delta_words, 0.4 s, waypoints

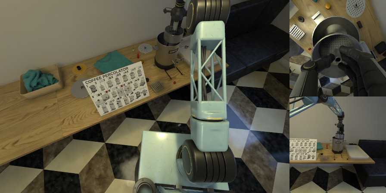R 230 593 941, 1 100 6, 24 -7 97, 17, tips 0 -21 176, 30 13 177, 0 20 179, -30 12 177. Base. Camera 925, 0 86 51, 100 0 0

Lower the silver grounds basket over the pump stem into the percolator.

R left 29 down 12 away 7 tipaway 1 close 15t500506499i500500500m500488496r500500500 B500500500
